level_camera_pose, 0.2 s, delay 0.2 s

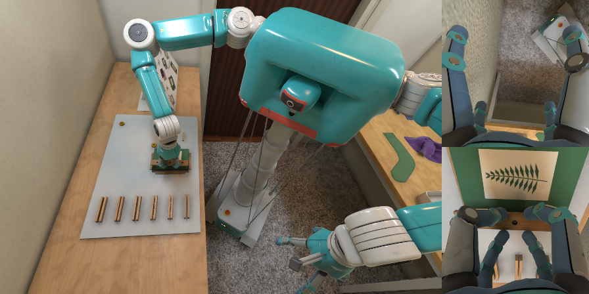R -109 725 451, -2 100 2, 77 3 -63, 31, tips 0 -22 121, 23 0 122, 0 22 121, -20 0 121. L 268 495 74, 0 100 0, -87 0 49, 126, tips 0 73 123, 73 0 123, 0 -73 123, -73 0 123. Base. Camera 793, 11 79 60, 99 -13 0
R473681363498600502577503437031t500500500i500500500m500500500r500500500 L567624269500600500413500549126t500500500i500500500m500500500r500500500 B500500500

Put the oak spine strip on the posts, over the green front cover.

R473684362498600502578503437016t500505498i489500495m500490495r508500496
